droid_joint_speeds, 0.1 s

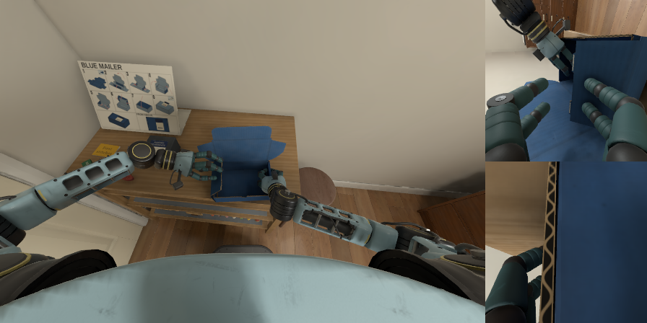R joints 15 40 -68 120 -20 -71 -13, 426 -105 833, 76 4 -64, -5 100 0, 6, tips 18 -12 129, 19 10 128, -19 10 129, -19 -12 129. L joints 30 65 -57 112 125 -44 -80, 391 92 942, 4 -90 -44, -2 44 -90, 44, tips 19 31 131, 19 -30 131, -19 -30 131, -19 30 131. Torso joints 740. Base. Head 0 58. Camera 119 1 1426, 53 0 -85, 0 -100 0

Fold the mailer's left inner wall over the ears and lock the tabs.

[0.00, 0.00, 0.00, 0.00, 0.00, 0.00, 0.00, 1.00, 0.000, 0.000, 0.000, 0.000, 0.000, 0.000, 0.000, 0.000, 0.000, 0.000, 0.000, 0.000, 0.26, -0.21, -0.27, 0.00, -0.63, 0.03, 0.59, 0.61, 0.000, 0.000, 0.000, 0.000, 0.000, 0.000, 0.000, 0.000, 0.000, 0.000, 0.000, 0.000, 0.000, 0.000, 0.000, 0.00, 0.00, 0.00]
